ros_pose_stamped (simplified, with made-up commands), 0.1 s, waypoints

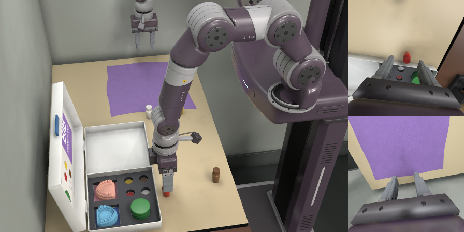R 397 -399 111, 1 0 -100, 100 -2 1, 44. L 411 227 73, 0 0 -100, 0 100 0, 64. Base. Camera 530 1082 1088, -12 -73 -67, -99 16 0
right_pose: {position: {x: 0.3972, y: -0.3991, z: 0.1111}, orientation: {x: 0.715, y: 0.699, z: 0.001, w: 0.004}}
right_gripper: {position: 0.0436}
left_pose: {position: {x: 0.4112, y: 0.2272, z: 0.0732}, orientation: {x: 0.000, y: 1.000, z: 0.000, w: 0.001}}
left_gripper: {position: 0.0639}
base: {forward: 0.0000, left: 0.0000, turn_left: 0.000}

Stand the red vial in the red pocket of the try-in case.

right_pose: {position: {x: 0.3973, y: -0.3996, z: 0.1112}, orientation: {x: 0.710, y: 0.704, z: 0.000, w: 0.005}}
left_pose: {position: {x: 0.4111, y: 0.2289, z: 0.0573}, orientation: {x: 0.000, y: 1.000, z: 0.002, w: 0.002}}
left_gripper: {position: 0.0420}
base: {forward: 0.0000, left: 0.0001, turn_left: 0.000}
